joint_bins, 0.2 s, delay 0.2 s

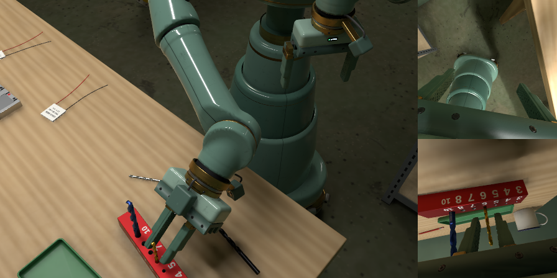R joints 46 18 -56 42 15 -75 117, 606 -383 883, 44 -62 -64, 81 58 0, 26. L joints 34 -5 -57 91 83 -145 121, 344 -53 966, 0 0 -100, 0 -100 0, 110. Torso joints 468. Camera 905 -357 1502, -63 11 -77, 17 99 0

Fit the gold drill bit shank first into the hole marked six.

123 135 127 152 137 108 135 61 128 128 128 128 128 128 128 255 128
